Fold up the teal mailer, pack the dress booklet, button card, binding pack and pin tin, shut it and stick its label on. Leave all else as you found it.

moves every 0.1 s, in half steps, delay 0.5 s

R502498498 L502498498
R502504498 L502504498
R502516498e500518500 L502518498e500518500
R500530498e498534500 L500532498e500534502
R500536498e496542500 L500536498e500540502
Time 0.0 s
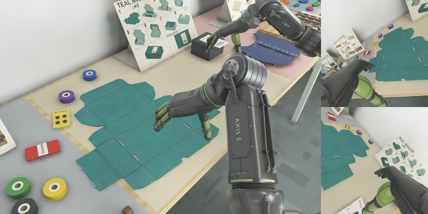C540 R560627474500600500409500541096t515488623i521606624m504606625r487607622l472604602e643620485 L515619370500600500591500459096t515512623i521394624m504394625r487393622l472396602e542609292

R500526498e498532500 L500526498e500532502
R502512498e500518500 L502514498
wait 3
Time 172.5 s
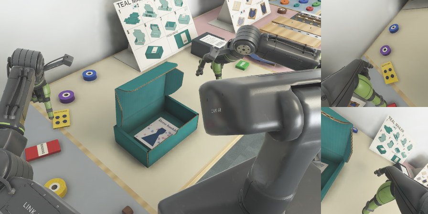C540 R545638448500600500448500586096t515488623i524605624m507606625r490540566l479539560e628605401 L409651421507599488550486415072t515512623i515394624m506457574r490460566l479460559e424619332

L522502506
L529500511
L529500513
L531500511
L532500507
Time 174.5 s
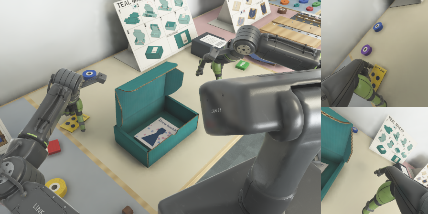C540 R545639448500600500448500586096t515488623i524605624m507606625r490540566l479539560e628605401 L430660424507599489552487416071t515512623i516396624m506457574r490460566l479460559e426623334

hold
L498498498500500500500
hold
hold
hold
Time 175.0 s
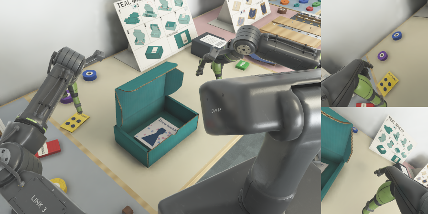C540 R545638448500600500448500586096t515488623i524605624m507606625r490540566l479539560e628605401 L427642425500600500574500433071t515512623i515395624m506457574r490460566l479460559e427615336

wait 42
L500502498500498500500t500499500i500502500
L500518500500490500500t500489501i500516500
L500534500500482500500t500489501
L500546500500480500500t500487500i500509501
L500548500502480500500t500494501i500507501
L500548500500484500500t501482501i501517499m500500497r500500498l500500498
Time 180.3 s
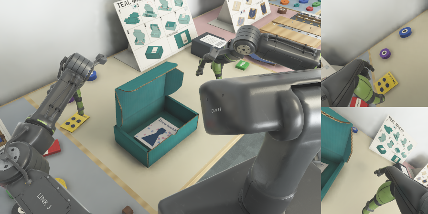C540 R545639448500600500448500586096t515488623i524605624m507606625r490540566l479539560e628605401 L427652426500600500584500446048t515498624i515412625m506457574r490460566l479460559e429621339

L500520498
L498512498t500501500
Lt501500500
L500506498t500500501
Lt500501500
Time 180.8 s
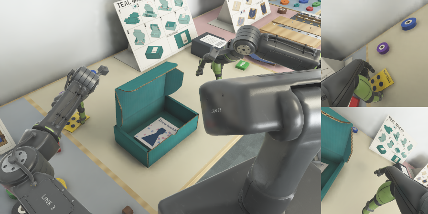C540 R545638448500600500448500586096t515488623i524605624m507606625r490540566l479539560e628605401 L427663426500600500587500450045t514494624i515412624m506456574r490460566l479461559e430625339

hold
L500508496t500499498i500503496
L500510496t501495493i500505493
L498514496i500505492
L498518498t502495494i500504493
L498516498t501494491i500504492
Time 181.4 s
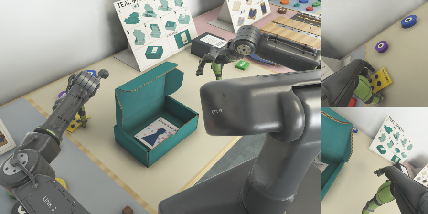C540 R545638448500600500448500586096t515488623i524605624m507606625r490540566l479539560e628605401 L427665426500600500587500450047t514496623i515411624m506456574r490460566l479461560e430626339

L496516498t502494492i501504493
Lt502494492i501504494
Lt502495496i500499500
Lt500499502i500501501
Lt499498502i500505500m500500498r500500499l500500498
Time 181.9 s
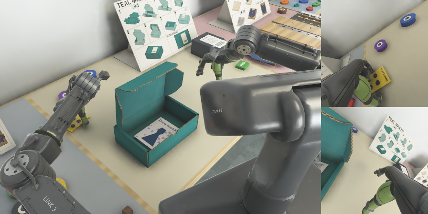C540 R545638448500600500448500586096t515488623i524605624m507606625r490540566l479539560e628605401 L428667426501600500587499450038t514490615i515419613m506456574r490460566l479461560e430627339

Lm500500497r500500497l501500497
L500500496t500497499i501506498m500500497
L500500496m500500497r500500497l501499497
Li501504499m500500497r500499498
Lm500500497r500499498
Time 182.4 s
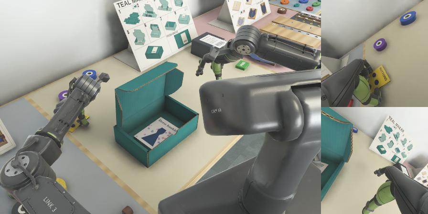C540 R545638448500600500448500586096t515488623i524605624m507606625r490540566l479539560e628605401 L427668426500600500587500450032t516485609i516421609m506456574r490460566l478461559e430627339

hold
L500494498t499496500m500500498r500499498l500500499
L500488498
L500478498
L498466498t500495499i500505498m500500499l500499499
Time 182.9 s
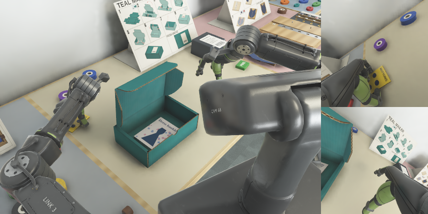C540 R545638448500600500448500586096t515488623i524605624m507606625r490540566l479539560e628605401 L427668426500600500587500450031t516485609i516422608m506456570r490460562l479460555e430627339

L498444498t501494499m500499498r499499498
L498422496i501506498l500499498
L499406490t501493499m500499497r500499498e498452502
L500408476t501493498i501507498r500499498l500499498e491452493
L501430446500502500500r500499498e471470467
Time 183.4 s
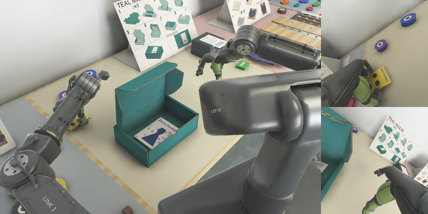C540 R545639448500600500448500586096t515488623i524605624m507606625r490540566l479539560e628605401 L427664426500600500587500450031t515485609i516422608m506456567r490459560l479460554e430626339

L499460416500504500500
L497480395500504500500
L500490386498506500500
L510494382498506500500e455506416
Re500500500 L524494388498506498500e461482414
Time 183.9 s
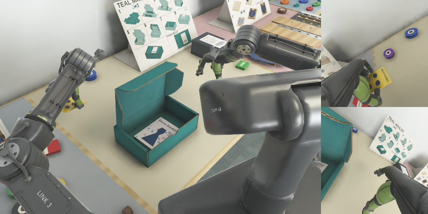C540 R545639448500600500448500586096t515488623i524605624m507606625r490540566l479539560e628605401 L428643420500600500586500450032t516485609i516422608m506455564r490457557l478458552e427615336

L543496395498506498500e471456421
L561498403498508498500e483450438
L576500416498508498500e493452461
L588500434498508498500e503446488
L600500455498510498500e517430518
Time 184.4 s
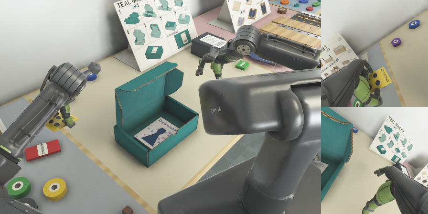C540 R545638448500600500448500586096t515488623i524605624m507606625r490540566l479539560e628605401 L430639391499600501584501445031t516485609i516422608m506455563r490457556l478458551e413615314

L611500470498512500500e531414541
L614502486498512500500e543422564
L612502504498514498500e555434577
L606502527498514498500e567442586
L598502549498510498500e572464593
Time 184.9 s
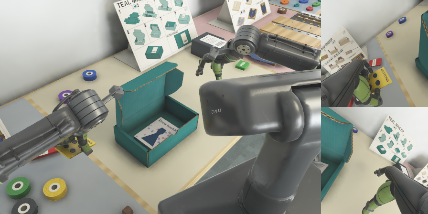C540 R544638448500600500448500586096t515488623i524605624m507606625r490540566l479539560e628605401 L448639372500600501580501440032t516485609i516422608m506455563r490457556l478458551e411604305

L589500566e576482591
L584500576
L579500581
L575500585
L566502590t499492498m500500499
